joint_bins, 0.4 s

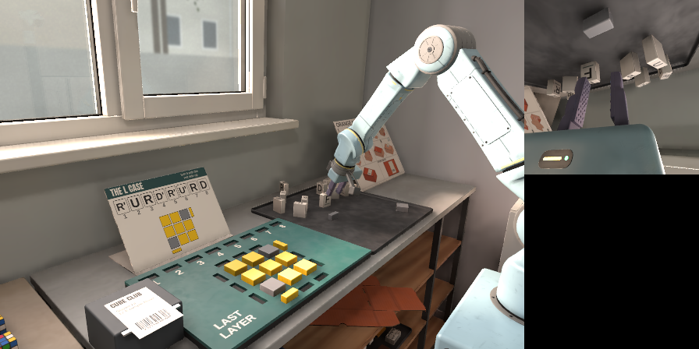R joints 13 35 -1 107 -7 14 2, 623 -138 94, 42 -12 -90, 27 96 0, 29. Torso joints 428. Camera 40 817 445, 65 -71 -26, -73 -68 1

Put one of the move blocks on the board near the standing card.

169 153 143 81 127 131 108 102 128
